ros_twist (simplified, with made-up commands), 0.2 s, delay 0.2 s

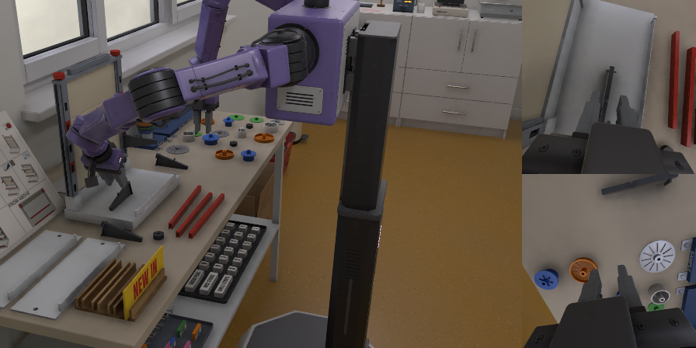R 444 -260 863, 1 0 -100, 100 0 1, 27. L 517 194 863, 0 -56 -83, -100 0 0, 27. Base. Camera -199 1437 1521, 23 -88 -41, -96 -26 3

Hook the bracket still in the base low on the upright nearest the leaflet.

right_twist: {linear: {x: 0.000, y: 0.000, z: 0.000}, angular: {x: 0.00, y: 0.00, z: 0.00}}
right_gripper: {position: 0.027}
left_twist: {linear: {x: 0.004, y: -0.064, z: -0.106}, angular: {x: -0.01, y: 0.00, z: -0.06}}
left_gripper: {position: 0.027}
cmd_vel: {linear: {x: 0.000, y: 0.000}, angular: {z: 0.00}}
